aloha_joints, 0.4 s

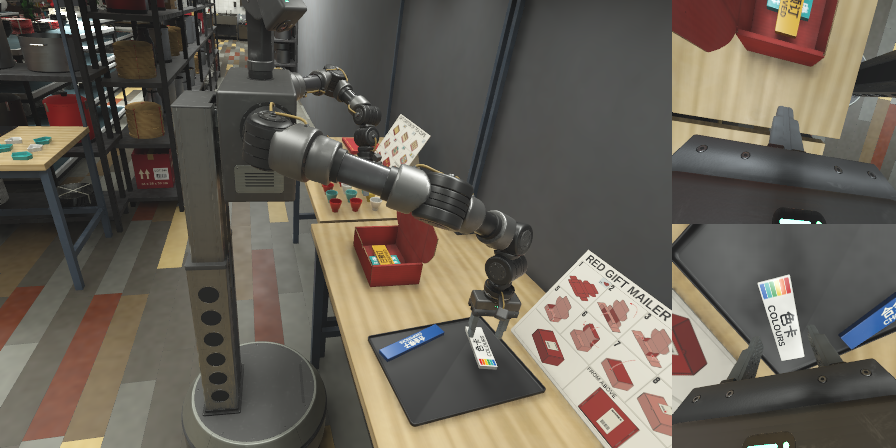R joints 81 29 -119 53 -59 12 39, 619 -386 60, 0 0 -100, -99 17 0, 62. L joints 92 54 -115 120 -51 -1 63, 428 266 162, 1 -34 -94, -100 -3 0, 0. Torso joints 836. Base. Camera 77 -1100 787, 15 86 -48, 99 -14 6
[1.610, 0.945, -2.005, 2.089, -0.890, -0.022, 1.106, 0.00, 1.420, 0.503, -2.070, 0.920, -1.022, 0.218, 0.680, 0.57, 0.836, 0.000, 0.000, 0.000]

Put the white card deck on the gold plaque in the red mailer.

[1.609, 0.945, -2.005, 2.088, -0.890, -0.022, 1.106, 0.00, 1.333, 0.447, -2.084, 0.788, -0.961, 0.245, 0.644, 0.57, 0.836, 0.000, 0.000, 0.000]
